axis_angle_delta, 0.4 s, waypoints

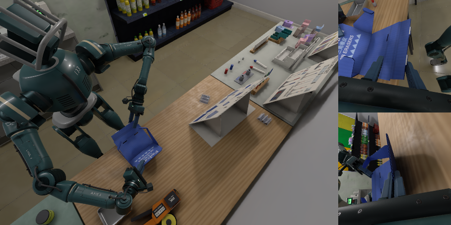R 546 -90 67, -26 87 -43, 60 -20 -77, 3. L 361 67 62, 12 -74 -66, -84 28 -46, 50. Base. Camera 792 -231 866, -29 49 -82, 87 50 -2

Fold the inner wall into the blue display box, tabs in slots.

right position: 0.0 0.0 0.0; rotation: -0.73 0.68 0.03 0.2; gripper: 0.0
left position: 0.4 -0.1 2.7; rotation: 0.08 -0.07 0.99 0.5; gripper: 2.4
base: 0.0 0.0 0.0
